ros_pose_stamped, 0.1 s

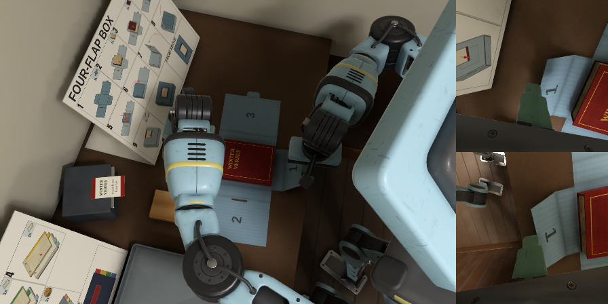R 370 -63 52, -3 -2 -100, 89 45 -3, 0. L 642 71 53, 14 6 -99, -88 -44 -15, 0. Base. Camera 361 326 943, 20 -32 -93, -82 -58 3
right_pose: {position: {x: 0.3701, y: -0.0634, z: 0.0521}, orientation: {x: -0.522, y: -0.853, z: 0.015, w: 0.008}}
right_gripper: {position: 0.0000}
left_pose: {position: {x: 0.6424, y: 0.0711, z: 0.0528}, orientation: {x: -0.848, y: 0.525, z: -0.044, w: 0.062}}
left_gripper: {position: 0.0000}
base: {forward: 0.0000, left: 0.0000, turn_left: 0.000}

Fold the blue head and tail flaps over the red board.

right_pose: {position: {x: 0.3850, y: -0.0561, z: 0.0650}, orientation: {x: -0.522, y: -0.853, z: -0.008, w: -0.005}}
right_gripper: {position: 0.0005}
left_pose: {position: {x: 0.6276, y: 0.0639, z: 0.0646}, orientation: {x: -0.849, y: 0.526, z: -0.029, w: 0.038}}
base: {forward: 0.0000, left: 0.0002, turn_left: 0.000}
